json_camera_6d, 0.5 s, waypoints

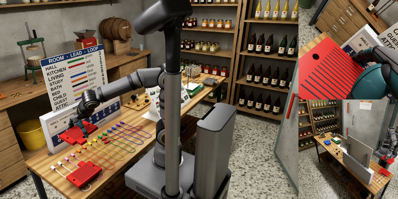R -320 147 1006, 1 91 42, -79 -25 56, 81, tips 12 -18 100, 18 93 103, 3 91 104. Base. Camera 823, -4 -90 -44
{"arm": {"position": [-0.320, 0.147, 1.006], "rotation": [-0.612, 0.338, -0.715, -0.791, -0.251, 0.558], "gripper": 0.081, "thumb": [0.012, -0.018, 0.100], "index": [0.018, 0.093, 0.103], "middle": [0.003, 0.091, 0.104]}, "base": [0.000, 0.000, 0.000]}

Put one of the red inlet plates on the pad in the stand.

{"arm": {"position": [-0.319, 0.146, 1.006], "rotation": [-0.612, 0.336, -0.715, -0.791, -0.251, 0.559], "gripper": 0.081, "thumb": [0.012, 0.000, 0.105], "index": [0.018, 0.081, 0.106], "middle": [0.003, 0.077, 0.105]}, "base": [0.000, -0.049, -0.002]}
